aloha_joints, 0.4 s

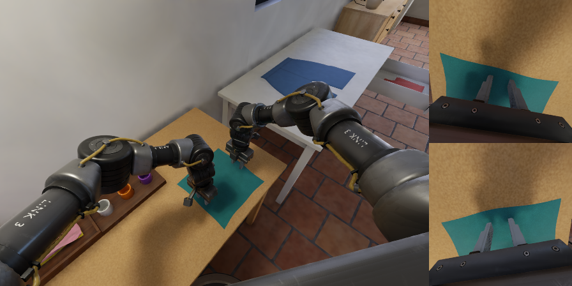R joints 77 13 -126 58 -50 8 16, 590 -221 811, 0 0 -100, -81 -59 0, 34. L joints 68 -10 -110 62 -66 -12 110, 460 -42 811, 0 0 -100, 81 59 0, 33. Torso joints 854. Base. Head -12 50. Camera 126 -16 1546, 63 -13 -77, -21 -98 0
[1.188, -0.182, -1.918, 1.088, -1.160, -0.209, 1.922, 0.30, 1.346, 0.228, -2.198, 1.009, -0.878, 0.144, 0.276, 0.31, 0.854, 0.000, 0.000, 0.000, -0.210, 0.872]

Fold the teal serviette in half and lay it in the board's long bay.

[1.161, -0.199, -1.936, 1.020, -1.136, -0.194, 1.879, 0.30, 1.309, 0.206, -2.206, 0.937, -0.855, 0.170, 0.249, 0.31, 0.854, 0.000, 0.000, 0.000, -0.210, 0.873]
